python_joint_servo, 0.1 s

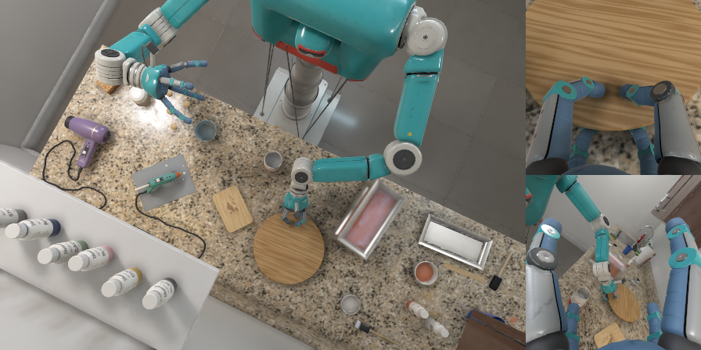R joints 46 40 1 93 128 -87 55, 438 -190 400, -17 98 -7, 97 16 -16, 126, tips 0 -73 123, 73 0 123, 0 72 123, -73 0 123. L joints 63 34 -79 84 -158 73 51, 612 196 26, 70 23 -68, 67 -53 52, 28, tips 0 19 121, 21 0 120, 0 -22 121, -22 0 122. Torso joints 548. Camera 624 88 1173, -10 -5 -99, -44 90 0
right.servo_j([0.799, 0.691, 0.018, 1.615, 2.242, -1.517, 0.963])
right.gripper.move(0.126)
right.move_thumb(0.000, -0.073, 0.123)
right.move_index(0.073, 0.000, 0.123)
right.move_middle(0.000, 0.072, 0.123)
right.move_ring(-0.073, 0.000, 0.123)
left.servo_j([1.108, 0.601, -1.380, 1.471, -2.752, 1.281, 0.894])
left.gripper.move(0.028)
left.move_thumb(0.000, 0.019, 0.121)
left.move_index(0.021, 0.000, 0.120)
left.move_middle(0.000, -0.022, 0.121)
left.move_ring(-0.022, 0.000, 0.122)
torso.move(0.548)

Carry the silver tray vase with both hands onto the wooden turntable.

left.servo_j([1.101, 0.617, -1.378, 1.527, -2.715, 1.296, 0.878])
left.gripper.move(0.013)
left.move_thumb(0.000, -0.002, 0.110)
left.move_index(-0.010, -0.001, 0.102)
left.move_middle(-0.001, 0.012, 0.099)
left.move_ring(0.013, -0.001, 0.098)
